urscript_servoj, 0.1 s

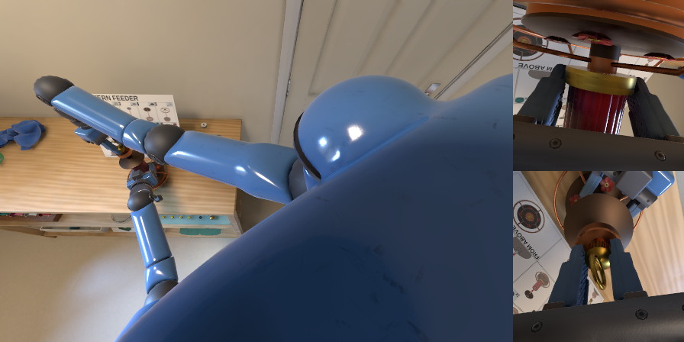R joints -19 71 35 0 -107 -7, 712 7 1087, 0 0 -100, -45 89 0, 26. L joints -18 16 82 0 -31 0, 712 7 929, 88 -29 -38, 31 95 0, 65. Torso joints 674. Base. Camera 77 -50 1584, 34 -37 -86, -73 -68 0
servoj([-0.3395, 1.2443, 0.6121, -0.0021, -1.8594, -0.1309]) # right
rq_move(185) # right
servoj([-0.3195, 0.2871, 1.4392, -0.0015, -0.5390, 0.0069]) # left
rq_move(79) # left
set_torso([0.674])
set_base([0.000, 0.000, 0.0000])

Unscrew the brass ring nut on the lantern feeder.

servoj([-0.3377, 1.2461, 0.6094, 0.0038, -1.8632, -0.6109]) # right
rq_move(214) # right
servoj([-0.3194, 0.2862, 1.4412, -0.0021, -0.5394, 0.0075]) # left
rq_move(109) # left
set_base([0.000, 0.000, 0.0001])
